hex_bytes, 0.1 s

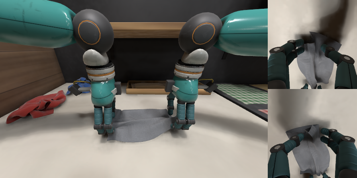R 132 211 227, 0 100 5, 0 5 -100, 40, tips 0 -29 145, 12 28 146, -12 28 147. L -74 211 212, 0 100 6, -1 -6 100, 40, tips 0 29 146, 12 -28 146, -12 -28 147. Base. Head 0 25. Camera 246, 0 42 91, 100 0 0

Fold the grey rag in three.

7F47FF7E7800800800AEA8008008008008008008008008007F27F47E5800800800AE5800800800800800800800800800800800800800800
